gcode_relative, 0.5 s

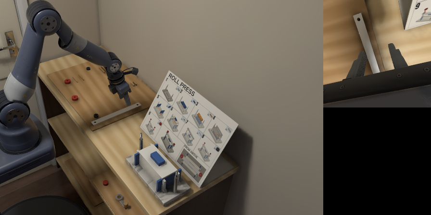R 525 -55 119, 26 -1 -96, -4 -100 0, 48. Base. Camera -165 -1126 1122, 50 59 -63, 78 -62 4

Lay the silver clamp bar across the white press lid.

G91 G1 X8.0 Y31.1 Z-23.5 A0.1 B0.4 C0.4 S48.5
